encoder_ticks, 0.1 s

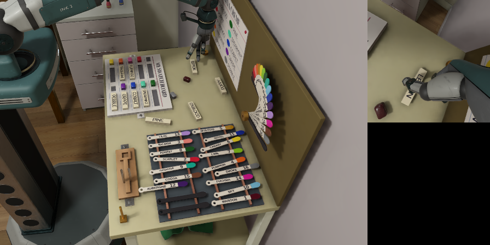R joints -24 73 47 61 -54, 642 243 848, -13 -59 -80, 16 78 -60, 0, tips 62 42 115, 21 45 120, 5 40 64. Torso joints 675. Base. Camera 444 -781 1633, 9 66 -75, 99 -12 2
1771,2876,2578,2740,1436,0,62,42,115,21,45,120,5,40,64,675,0,0,2048

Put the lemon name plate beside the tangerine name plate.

1770,2881,2575,2737,1423,0,62,42,115,21,45,120,5,40,64,675,0,0,2048
